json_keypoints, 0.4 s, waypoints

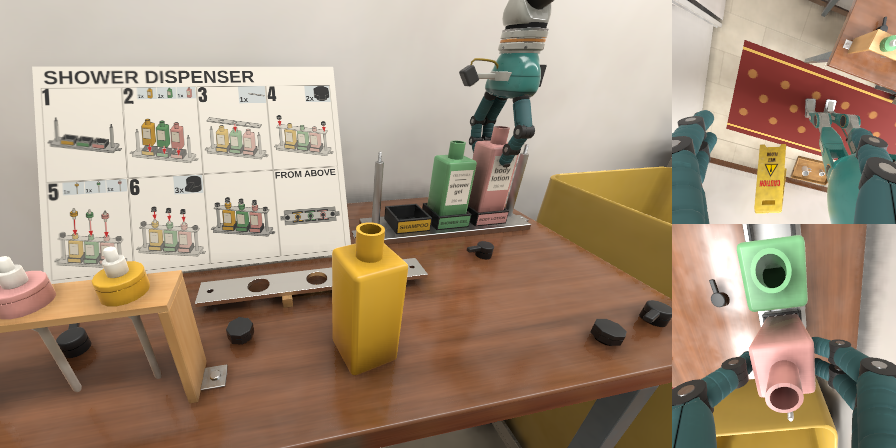R 531 -518 136, 1 1 -100, 94 -33 1, 46, tips 0 -32 145, 12 30 146, -12 32 146. L 343 380 352, 0 0 -100, 0 -100 0, 126, tips 0 75 145, 12 -74 147, -12 -74 147. Base. Head -27 27. Camera 190 -42 265, 79 -40 -45, -45 -89 0
{"right": {"points": [529.9, -518.5, 256.4, 500.0, -506.8, 136.1, 562.6, -528.6, 136.7], "thumb": [0.0, -32.3, 144.9], "index": [11.5, 30.4, 146.2], "middle": [-11.5, 31.7, 146.2]}, "left": {"points": [343.4, 379.8, 471.6, 343.4, 306.6, 351.8, 343.4, 452.7, 351.5], "thumb": [0.0, 75.1, 145.4], "index": [11.5, -74.1, 146.5], "middle": [-11.5, -74.1, 146.5]}, "base": [0.0, 0.0, 0.000], "head": [-0.471, 0.472]}

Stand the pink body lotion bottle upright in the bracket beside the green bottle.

{"right": {"points": [529.9, -518.2, 238.2, 507.1, -508.9, 118.0, 555.6, -525.9, 118.5], "thumb": [0.0, -11.0, 139.1], "index": [11.5, 13.5, 142.3], "middle": [-11.5, 13.9, 142.3]}, "left": {"points": [343.3, 379.9, 471.7, 343.3, 306.7, 351.8, 343.4, 452.8, 351.6]}}
